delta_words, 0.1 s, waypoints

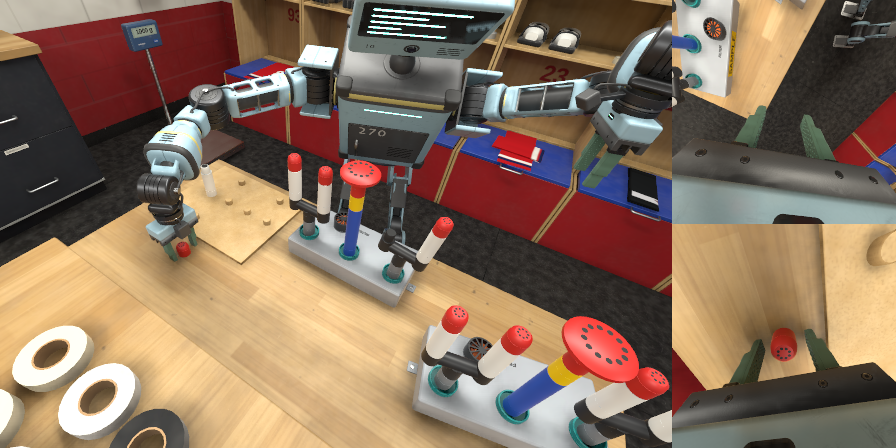R -378 689 579, 0 100 -1, 52 1 85, 57. L 500 313 498, 0 100 0, 27 0 96, 49. Base. Camera 705, 5 70 72, 100 -7 0

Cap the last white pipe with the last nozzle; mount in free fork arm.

R up 1 away 1 tipaway 0 close 41 L right 0 ccw 1 B500500500
